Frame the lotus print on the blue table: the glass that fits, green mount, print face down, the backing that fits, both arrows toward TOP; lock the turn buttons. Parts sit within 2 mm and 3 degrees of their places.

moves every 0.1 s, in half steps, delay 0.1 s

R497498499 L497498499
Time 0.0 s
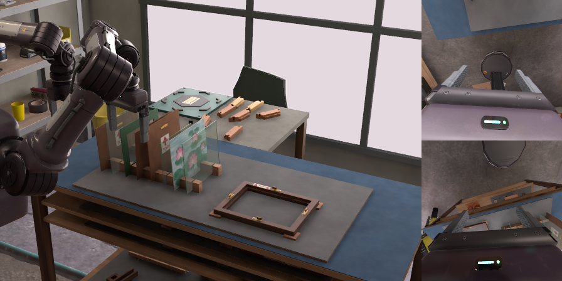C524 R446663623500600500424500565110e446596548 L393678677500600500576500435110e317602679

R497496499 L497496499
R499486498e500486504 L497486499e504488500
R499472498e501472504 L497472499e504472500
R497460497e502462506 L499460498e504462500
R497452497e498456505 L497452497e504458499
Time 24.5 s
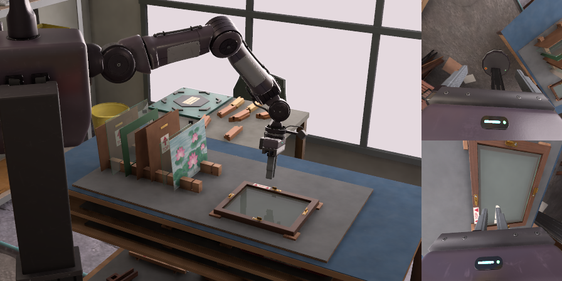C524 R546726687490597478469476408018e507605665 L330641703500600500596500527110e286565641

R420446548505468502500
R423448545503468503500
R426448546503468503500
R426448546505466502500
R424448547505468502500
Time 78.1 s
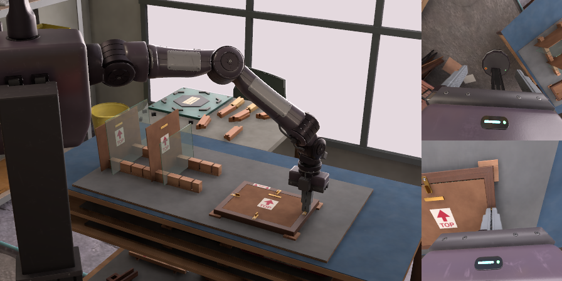C524 R573741658500600500588500452002e509626660 L330641703500600500596500527110e286566641

R496496500500476500500e501490497
R491496499500456500500e503478492
R487496501500432500500e505474490
R485496499500416500500e501478497 Le502500506
R484496498500404500500
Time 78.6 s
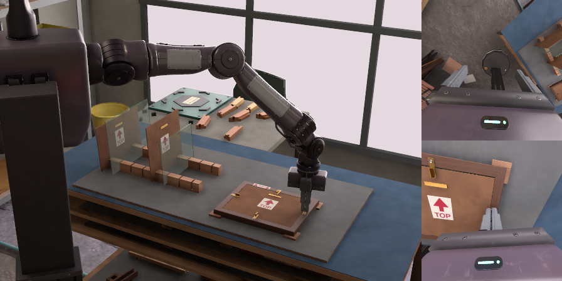C524 R572741659500600500598500482002e510622658 L330641703500600500596500527110e286565641

R480496493500388500500
R483496489500394500500
R486496491501404502500
R489496489501416502500
R492496490500432500500
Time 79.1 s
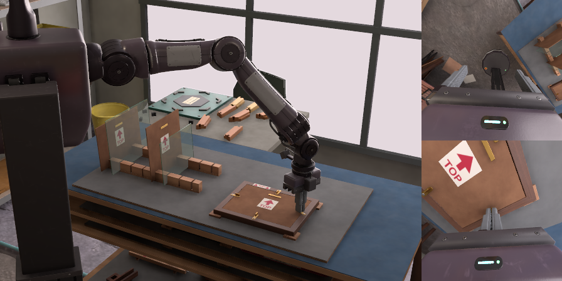C524 R568740658500600500575500566002e510617658 L330641703500600500596500527110e286566641

R495496491500454500500
R496496495500474500517
R497496497500488500500
hold
hold
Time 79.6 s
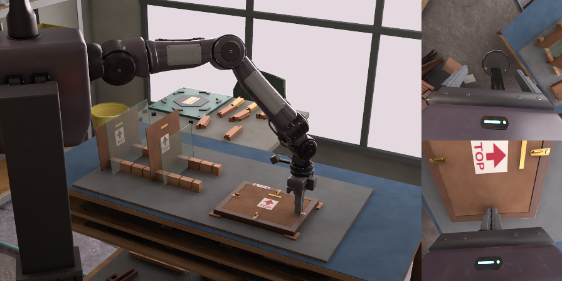C524 R567740657500600500545500589007e510616659 L330641703500600500596500527110e286565641

hold
hold
R499500498
hold
hold
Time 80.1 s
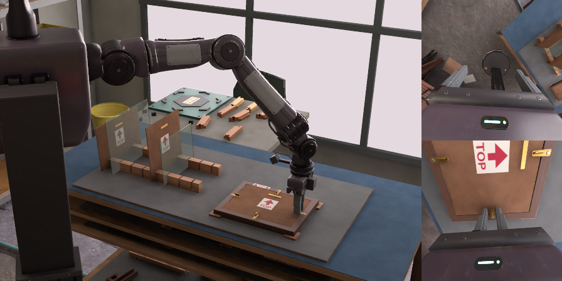C524 R567740656500600500545500590019e510616659 L330641703500600500596500527110e286565642

hold
R497482499
R497464499
R493442498
R483426500500500500540
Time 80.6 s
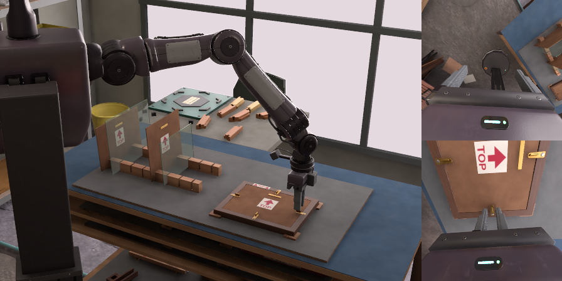C524 R567735657500600500545500590019e510613658 L330641703500600500596500527110e286565641

R466418507500500500540
R451418512501500502540
R444420515501500502540
R443422513500500500540
R447428514500500500540
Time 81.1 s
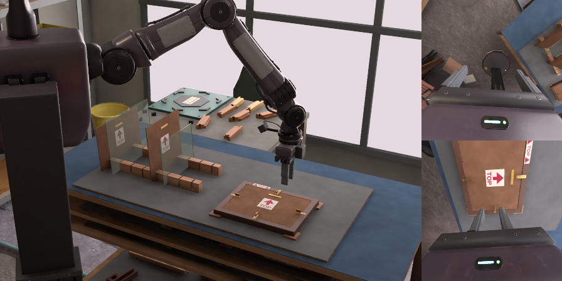C524 R556714660500600500544500590040e504588659 L330641703500600500596500527110e286565642

R453438512499500503540
R466456507499500503540
R480472503500500500540
R489486500500500500540
hold
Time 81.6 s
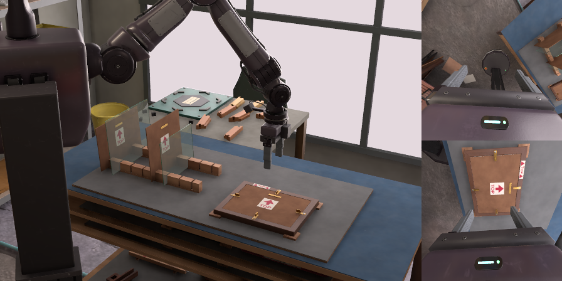C524 R547701663500600500544500590091e494573660 L330641703500600500596500527110e286565642

hold
hold
hold
hold
hold
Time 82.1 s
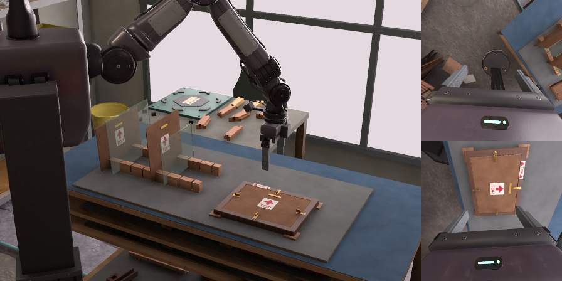C524 R547701663500600499544500590110e494573660 L330641703500600500596500527110e286565642

hold
hold
hold
hold
hold
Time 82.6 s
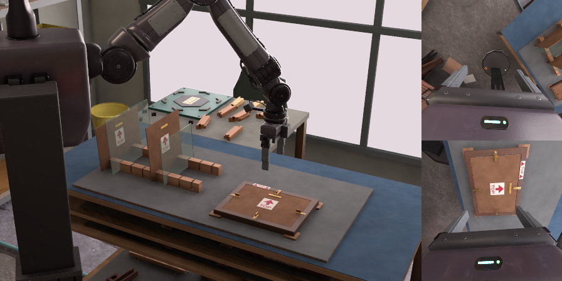C524 R547701663500600499544500590110e494573660 L330641703500600500596500527110e286565642

done
